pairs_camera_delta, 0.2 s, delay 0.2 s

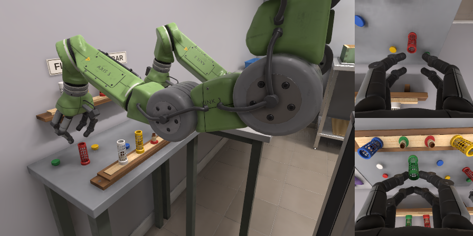R -98 -44 777, -29 80 53, -54 32 -78, 15, tips 18 -15 145, 18 16 146, -18 4 142, -18 -5 141. L -314 46 643, -28 80 54, -56 32 -76, 33, tips 19 24 146, 18 -24 146, -18 -24 146, -18 24 146. Base. Camera 1191, -1 -92 -38

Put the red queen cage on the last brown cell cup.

R: position x=+42 y=-4 z=+5 rotation rx=+0.0 ry=+0.4 rz=-0.6 grip=-15 thumb thumb_x=+0 thumb_y=+36 thumb_z=-23 index index_x=+0 index_y=-50 index_z=-39 middle middle_x=+0 middle_y=-37 middle_z=-31 ring ring_x=+0 ring_y=+38 ring_z=-31 | L: position x=+2 y=+3 z=+7 rotation rx=+0.0 ry=-1.4 rz=-0.8 grip=-1 thumb thumb_x=+0 thumb_y=+1 thumb_z=+0 index index_x=+0 index_y=+1 index_z=+0 middle middle_x=+0 middle_y=+0 middle_z=+0 ring ring_x=+0 ring_y=+0 ring_z=+0 | base forward=+0 left=+0 turn_left=+0.0
